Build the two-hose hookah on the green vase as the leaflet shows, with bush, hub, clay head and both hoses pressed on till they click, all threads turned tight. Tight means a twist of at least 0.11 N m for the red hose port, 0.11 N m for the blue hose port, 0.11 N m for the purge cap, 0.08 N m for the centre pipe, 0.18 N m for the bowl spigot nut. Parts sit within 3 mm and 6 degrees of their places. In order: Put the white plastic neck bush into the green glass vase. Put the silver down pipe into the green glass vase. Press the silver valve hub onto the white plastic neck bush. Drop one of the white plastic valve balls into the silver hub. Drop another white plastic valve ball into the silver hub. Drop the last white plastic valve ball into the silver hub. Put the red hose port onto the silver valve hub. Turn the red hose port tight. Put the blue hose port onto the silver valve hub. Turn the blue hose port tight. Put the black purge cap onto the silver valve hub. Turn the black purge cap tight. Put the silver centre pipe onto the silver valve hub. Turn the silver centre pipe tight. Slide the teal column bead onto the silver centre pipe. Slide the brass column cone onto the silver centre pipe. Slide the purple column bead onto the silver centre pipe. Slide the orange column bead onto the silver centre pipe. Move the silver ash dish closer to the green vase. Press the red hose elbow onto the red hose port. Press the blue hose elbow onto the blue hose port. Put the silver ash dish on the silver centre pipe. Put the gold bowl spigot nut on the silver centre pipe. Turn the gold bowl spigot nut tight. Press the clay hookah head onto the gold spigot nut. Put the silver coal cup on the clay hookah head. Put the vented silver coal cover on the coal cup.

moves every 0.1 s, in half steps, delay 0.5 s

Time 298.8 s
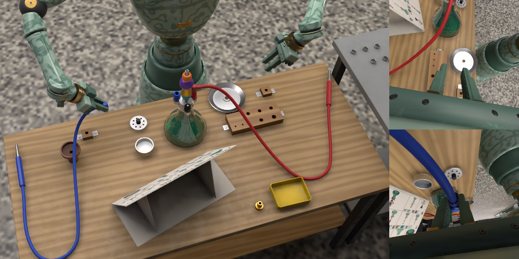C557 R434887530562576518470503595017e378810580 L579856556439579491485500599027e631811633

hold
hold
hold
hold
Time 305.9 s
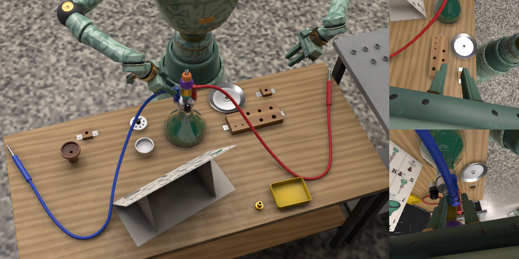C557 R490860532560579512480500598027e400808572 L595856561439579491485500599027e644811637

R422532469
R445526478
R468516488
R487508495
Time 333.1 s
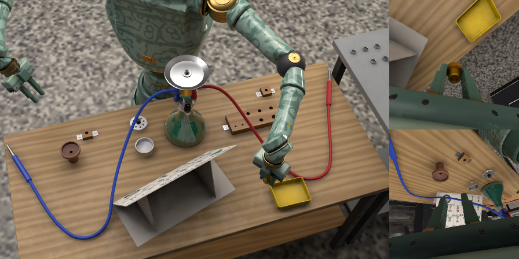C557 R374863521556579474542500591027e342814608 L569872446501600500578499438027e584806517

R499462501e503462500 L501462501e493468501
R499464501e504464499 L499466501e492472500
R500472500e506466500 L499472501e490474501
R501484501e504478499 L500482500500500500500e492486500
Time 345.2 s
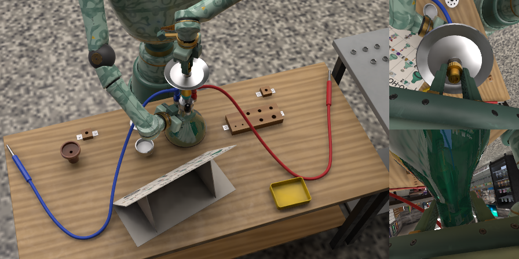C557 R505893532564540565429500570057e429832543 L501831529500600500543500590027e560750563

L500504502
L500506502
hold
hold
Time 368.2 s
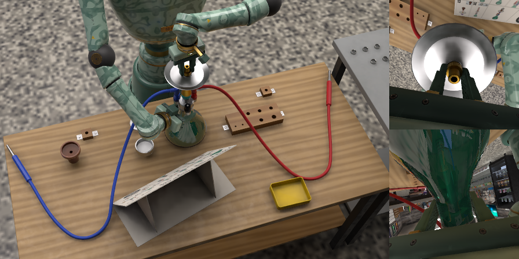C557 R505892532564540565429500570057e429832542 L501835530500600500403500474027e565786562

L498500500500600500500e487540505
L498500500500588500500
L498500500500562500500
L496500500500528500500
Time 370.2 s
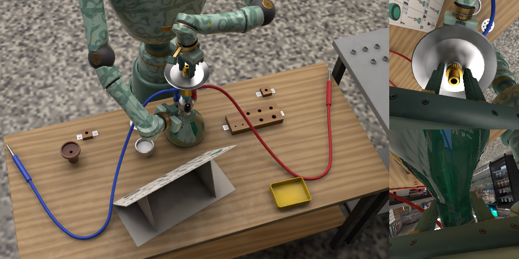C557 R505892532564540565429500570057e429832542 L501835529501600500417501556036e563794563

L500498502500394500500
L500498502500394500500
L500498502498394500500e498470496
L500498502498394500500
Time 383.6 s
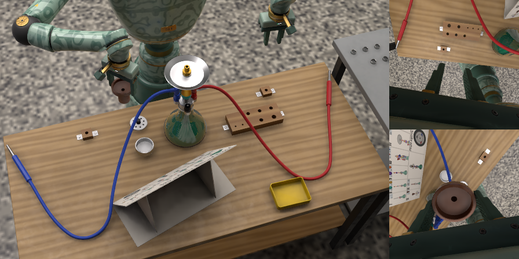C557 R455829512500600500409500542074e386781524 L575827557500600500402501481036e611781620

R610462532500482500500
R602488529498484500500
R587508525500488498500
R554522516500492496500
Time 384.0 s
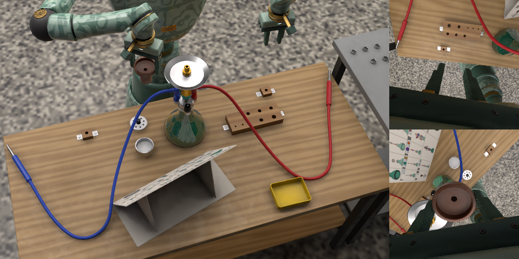C557 R474810517500600500405500530074e406767518 L575827557500600500402501481036e611781620

R521526506
R502516502
R498504500500500500500
hold
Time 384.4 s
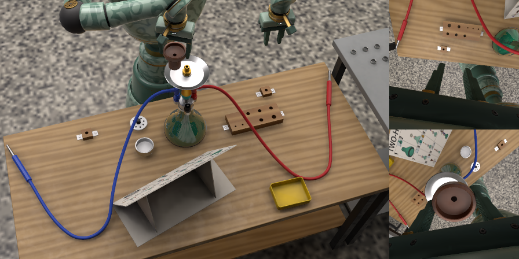C557 R497804524499600500402499518074e428761518 L575827557500600500402500481036e611781620

hold
hold
hold
hold
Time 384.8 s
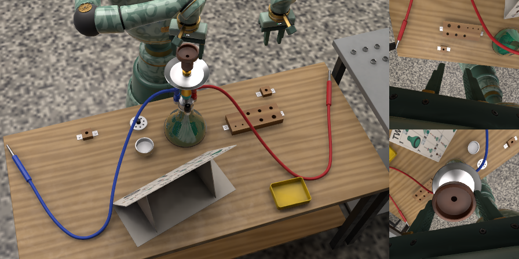C557 R502809526500600500401500515074e431764518 L575827557500600500402500481036e611781620

R496498502
hold
hold
R500498500
hold
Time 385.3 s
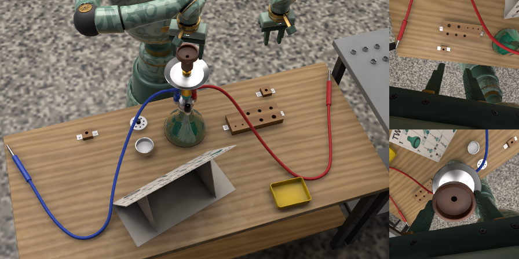C557 R502809525500600500401500515074e431764518 L575827557500600500402500481036e611781620

R501502506e504508500
R500506516
R500508522
R503510526498498500500
R502510520
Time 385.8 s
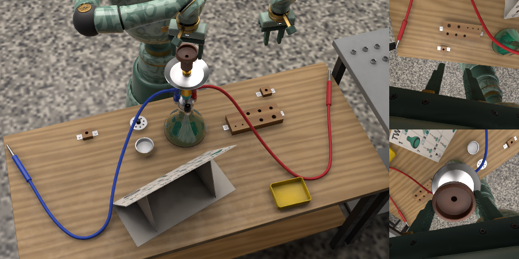C557 R502809525500600500401500515074e430764518 L575827557500600500402500481036e611781620

R501510510
R498508502
R498508500
R500508500
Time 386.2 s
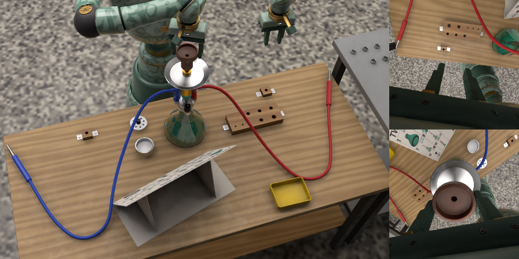C557 R502810529500600499401500515074e431766518 L575827557500600500402500481036e611781620

R500508502
R500506502
R498506500
R498506500
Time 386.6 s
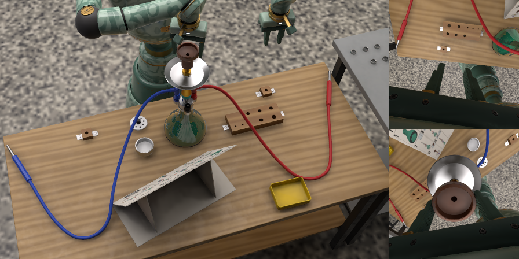C557 R502813531500600499401500515074e431767518 L575827557500600500402500481036e611781620

hold
R500500502
hold
hold
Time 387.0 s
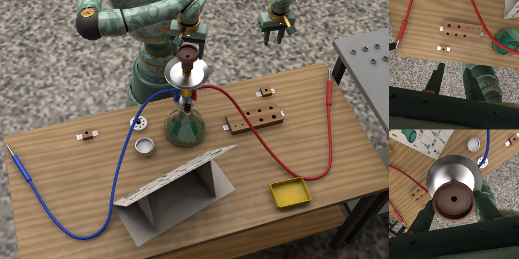C557 R502815531500600499401500515074e431768517 L575827557500600500402500481036e611781620

R500506500
R500512500
R500516500
R500518500e498522498
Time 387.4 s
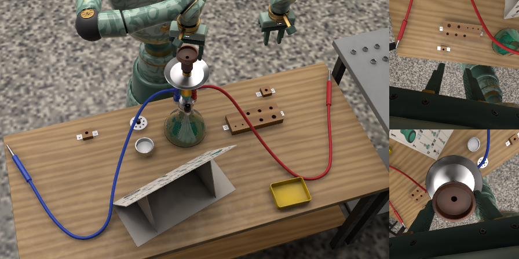C557 R502816531500600499401500515074e431769517 L575827557500600500402500481036e611781620

R500520502
R500522502
R500522500
R500520500
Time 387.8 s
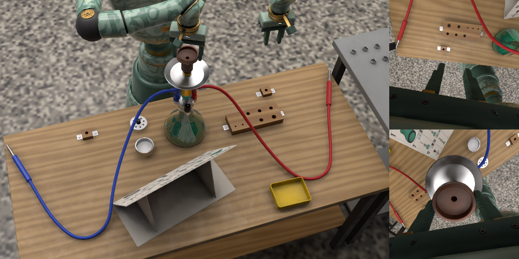C557 R502817531500600499401500515074e431770517 L575827557500600500402500481036e611781620

R500522500
hold
hold
hold
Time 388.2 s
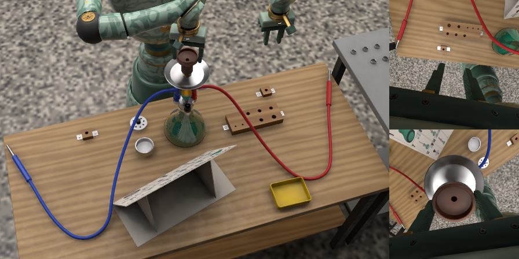C557 R502819531500600499401500515074e432772517 L575827557500600500402500481036e611781620

R498512500
R498506500
R500500500
R500496502
R500494502
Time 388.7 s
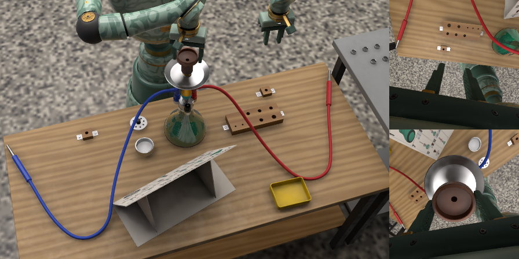C557 R502819531500600498401501515074e432772517 L575827557500600500402500481036e611781620

R500492502
hold
hold
R498494502
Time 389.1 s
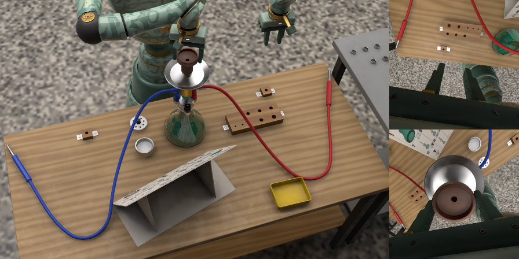C557 R502819531500600499401500515074e431772517 L575827557500600500402500481036e611781620

R498498502500500500513
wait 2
R500502500
R500500500
R500488502
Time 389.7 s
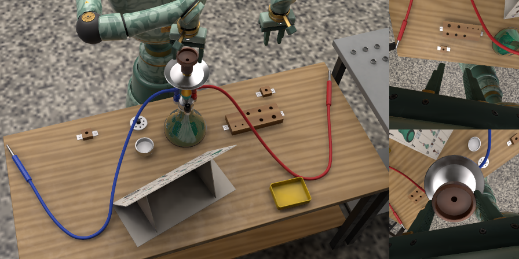C557 R502819531500600499401500515086e431771517 L575827557500600500402500481036e611781620

R498472500
R496454496e498472502
R492440485e492462503
R475448452e476470501
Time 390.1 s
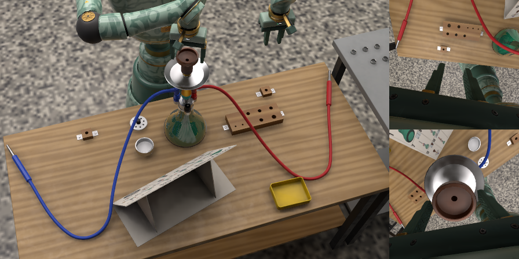C557 R502819531500600499401500515087e431771517 L575827557500600500402500481036e611781620

R459466422e459490496
R455490414e457512495
R460508426
R472510447
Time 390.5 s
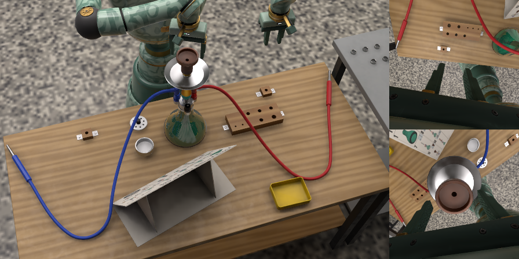C557 R502809529500600499401500515087e431765518 L575827557500600500402500481036e611781620

R485508469
R493504487
hold
hold
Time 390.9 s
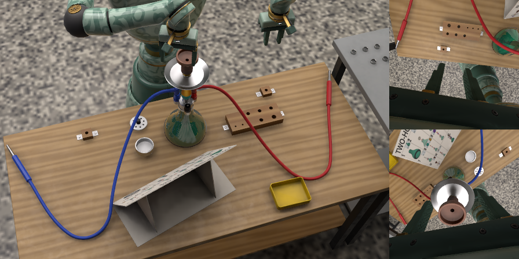C557 R493806512500600499401500515087e422766517 L575827557500600500402500481036e611781620

R500500502
hold
hold
hold
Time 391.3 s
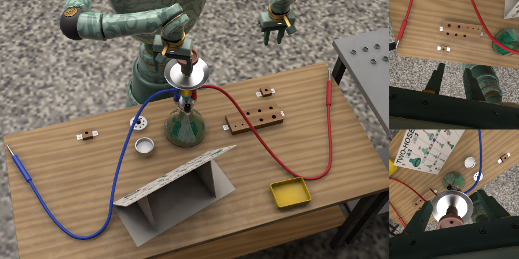C557 R491807507500600499401500514087e420767517 L575827557500600500402500481036e611781620

R502498502
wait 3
B501499500
B506495500
B511490500
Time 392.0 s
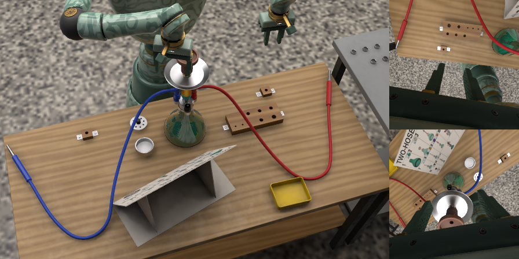C557 R491807508500600499401500514087e421767517 L575827557500600500402500481036e611781620

B516485499
B520482498
B521481498
B521481499
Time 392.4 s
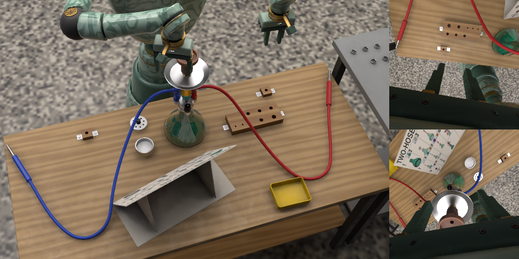C557 R491807507500600499401500515087e420767515 L575827556500600500402500481036e610781618

B520483499
B516486499
B511490499
B505495499
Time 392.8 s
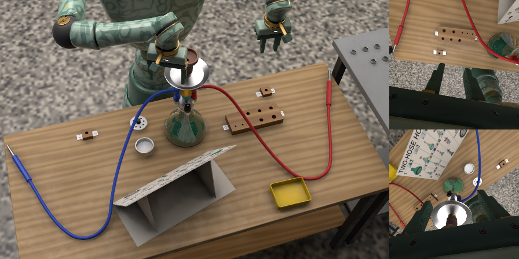C557 R486807496500600499401500515087e415767505 L570827545500600500402500482036e605781608

R501498506
hold
hold
hold
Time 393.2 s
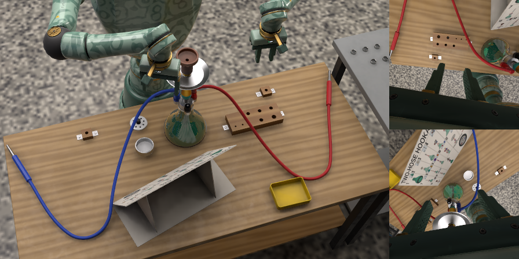C557 R482807487500600499401500515087e411767497 L566827536500600500402501482036e602781599

hold
hold
hold
hold
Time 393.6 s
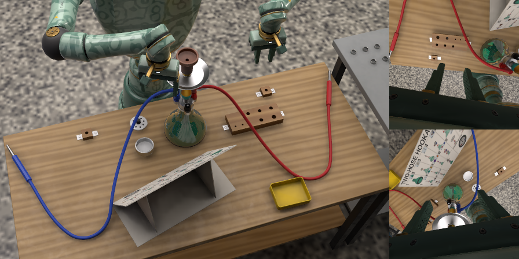C557 R482807487500600499401500515087e411767497 L566827536500600500402500482036e602781598

hold
R498508502500490500514
R498520504498476500500
R499538506496456500500
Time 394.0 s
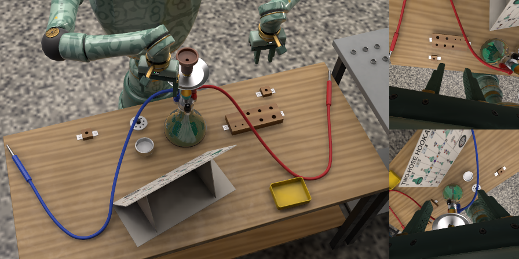C557 R482807487500600499401500515087e411767497 L566827536500600500402500482036e602781598

R499554508496438500500
R499568512494420499500e494588503
R500578514494408499500e495608511
R500582514494404499500e494614521
R502582516494404497500e494612531
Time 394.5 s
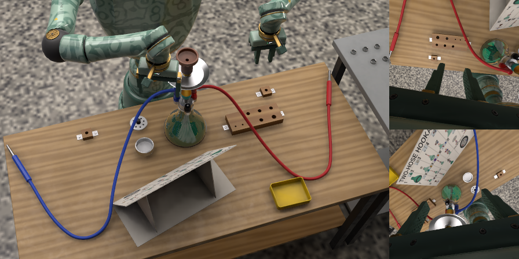C557 R481810488500600498400500502101e410772496 L566827536500600500402500482036e602781598

R502582518495404495500e492610539
R500584518497404494500e496608549
R500582518499406494500e498600555
R500582518499404494500e503588558
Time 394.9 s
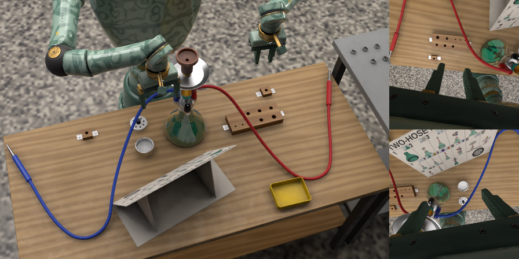C557 R481826490504600495419500442101e409794499 L566827536500600500402500482036e602781598

R498582520499404494500e507576558
R499582522501404494500e510562555
R498584520503402494500e516550549
R498582520505402493500e521538542
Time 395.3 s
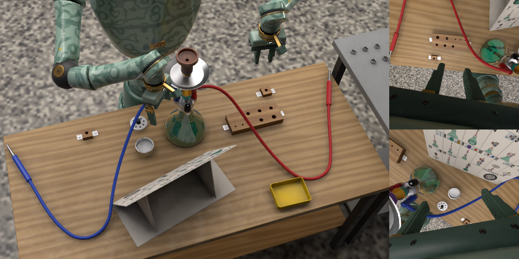C557 R482845494512599498479501402101e408818509 L566827536500600500402500482036e602781598

R496580521505402495500e526528533
R494580521506404497500e529520525
R492580519508404497500e533514520
R492578517508404499500
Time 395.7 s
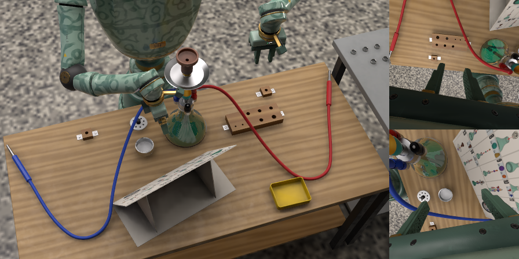C557 R482863498515598510551501414101e410832521 L566827536500600500402500482036e602781598

R488576516506404499500
R484576514506404501500
R477574511506404503500
R473570507506406503500
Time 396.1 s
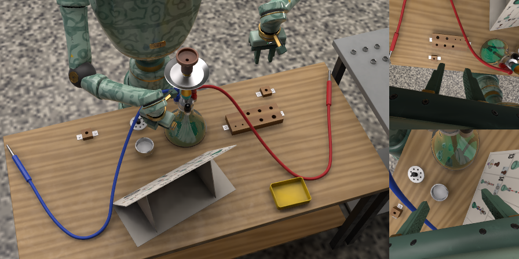C557 R481879502508597522593501463101e415837526 L566827536500600500402500482036e602781598

R470562505506414503500
R472552503504428504500
R478536501502450502500
R486520500500470500500
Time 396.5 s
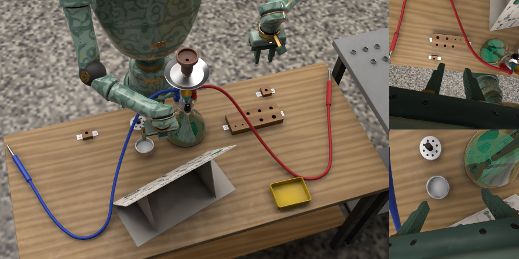C557 R477899506486595527590501544101e425837529 L566827536500600500402500482036e602781598

R492508501500484500500
hold
hold
hold
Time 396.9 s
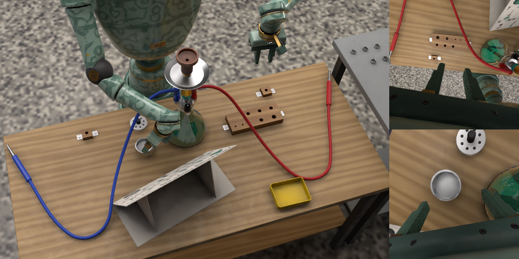C557 R471913507470594517549500587101e428837531 L566827536500600500402500482036e602781598

hold
hold
R498500498
hold
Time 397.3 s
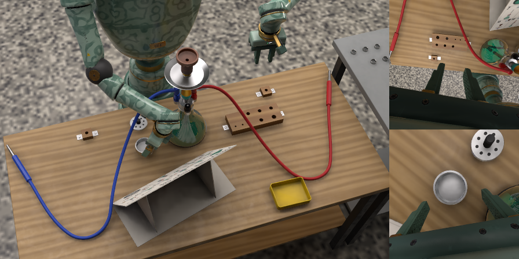C557 R470915507468594514540500592101e427838531 L566827536500600500402500482036e602781598

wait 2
R494506503
R488516503
R481528506
R477534507498500500500
R481528506
R487518506
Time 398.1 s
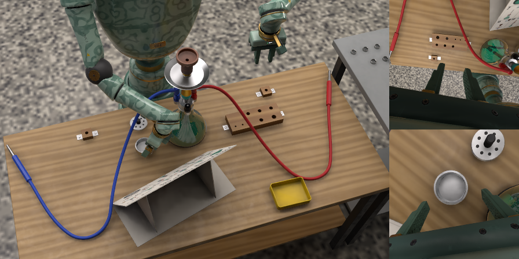C557 R470915506469594514540500592101e427838531 L566827536500600500402500482036e602781598

R492510503
R496506500
hold
R500500500500500500495
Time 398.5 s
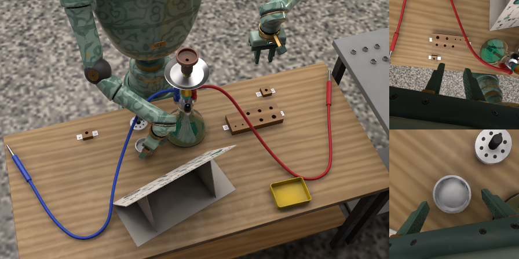C557 R465921507468594513540500592101e425839532 L566827536500600500402500482036e602781598

hold
R500498500500500500495
hold
R500500500500500500495
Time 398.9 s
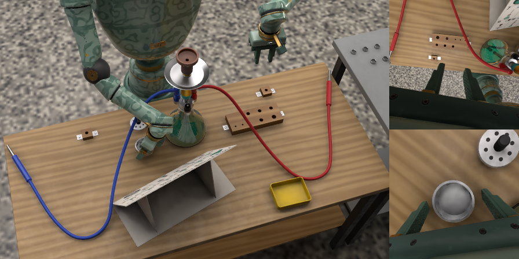C557 R464923508468594513540501592101e425839533 L566827536500600500402500482036e602781598

hold
R500498502500500500495
hold
R498500500500500500495
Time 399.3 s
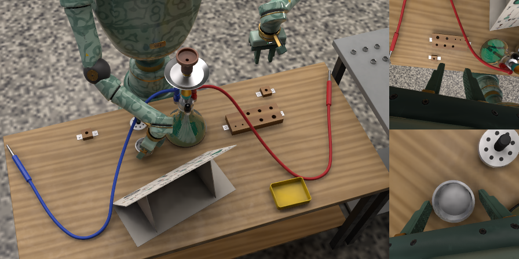C557 R464923508468594513540500592091e425839533 L566827536500600500402500482036e602781598

hold
R500500500500500500495
hold
R500500500500500498495
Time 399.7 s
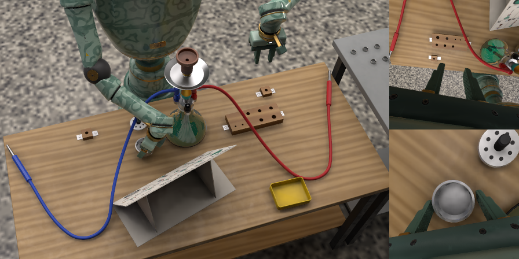C557 R464923508468594513540500592081e425839533 L566827536500600500402500482036e602781598

hold
R500498500
R506488499498502500500
R512474497498504500500
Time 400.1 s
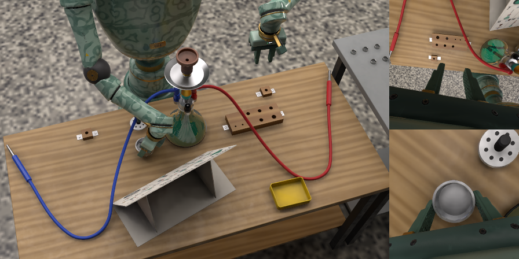C557 R464923508468594513540500592071e425839533 L566827536500600500402500482036e602781598

R521452492496514498500
R527426487492526497500
R528406481487538495500
R529394476485546496500
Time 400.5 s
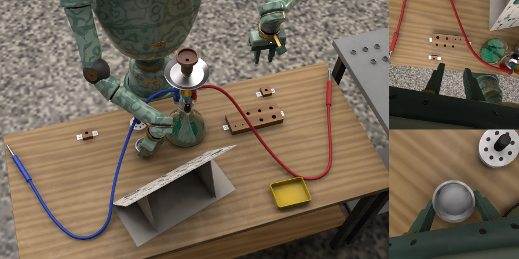C557 R464923508469594513540500592071e424840532 L566827536500600500402500482036e602781598

R529388472485552496500
R527386473487556493500
R527384471487558491500e490460449
R527384471489558491500e479430422
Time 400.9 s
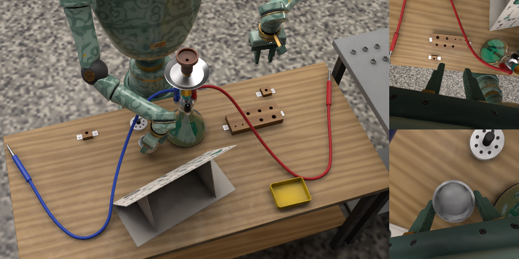C557 R469910506473595513553504585071e421839530 L566827536500600500402500482036e602781598

R524382477491560491500e477420420
R518380486493560491500
R510382503497560490500
R502380518497562490500
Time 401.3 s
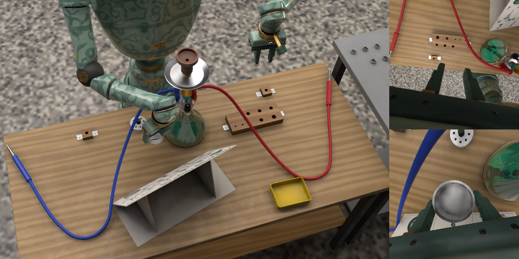C557 R475885500483598511583508556071e419834523 L566827536500600500402500482036e602781598

R495382529499560490500
R492382535501560490500e466416464
R492384539503560490500
R495384541505560489500
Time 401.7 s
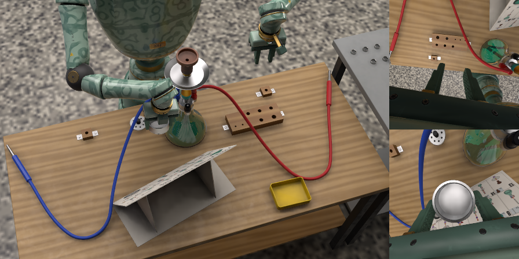C557 R480859496495599509599504513071e413817508 L566827536500600500402500482036e602781598

R499384542507560487500
R508388547509564487500e486410487
R531402557513570486500e515418492
R560420566514572484500
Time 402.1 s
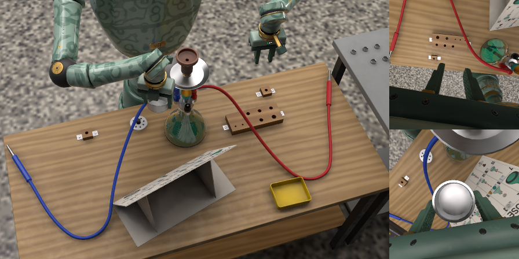C557 R479833502506600507595496468071e405798500 L566827536500600500402500482036e602781598

R584450567514568484500
R596478565516560486500
R587502558515548486500e577496505
R568520545511536489500e559514505
